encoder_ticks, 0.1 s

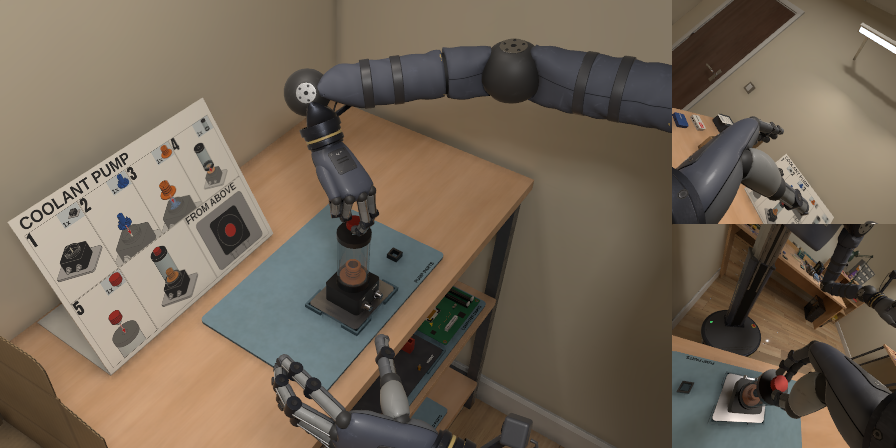R joints 84 21 -93 37 123 -103 -121, 596 -202 1049, 0 0 -100, -75 66 0, 19, tips 15 30 124, 24 64 125, 6 63 125, -10 42 56, -22 42 51. L joints -3 30 -1 128 15 -18 103, 532 206 1227, 60 -79 11, -77 -61 -19, 96, tips 15 12 123, 21 -106 124, 4 -106 125, -13 -107 122, -28 -104 102. Torso joints 818. Camera 426 673 1860, 16 -72 -68, -97 -23 0
3005,2286,984,2465,3442,881,666,19,15,30,124,24,64,125,6,63,125,-10,42,56,-22,42,51,2016,2392,2034,3509,2219,1840,3218,96,15,12,123,21,-106,124,4,-106,125,-13,-107,122,-28,-104,102,818

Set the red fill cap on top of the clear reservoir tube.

2999,2288,984,2472,3437,889,668,4,16,45,119,23,57,123,6,56,122,-10,42,56,-22,42,51,2016,2392,2034,3510,2219,1840,3218,96,15,12,123,21,-106,124,4,-106,125,-13,-107,122,-28,-104,102,818
